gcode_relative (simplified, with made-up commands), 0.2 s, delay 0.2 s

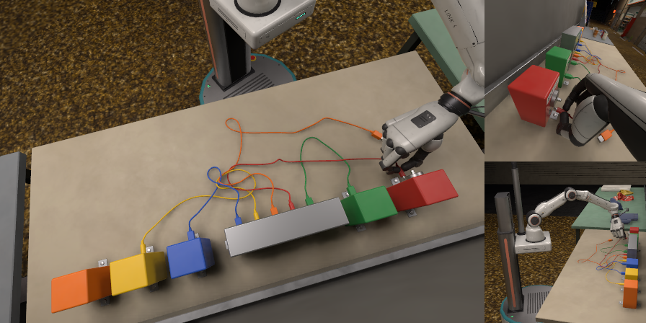R 804 -75 851, 36 -17 -92, -41 -91 0, 0, tips 26 52 154, 27 77 157, 9 65 88, -14 61 79, -32 59 71. Base. Camera 715 -522 1510, -29 16 -94, 60 80 -4

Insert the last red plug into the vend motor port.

G91 G1 X4.0 Y-1.4 Z-0.1
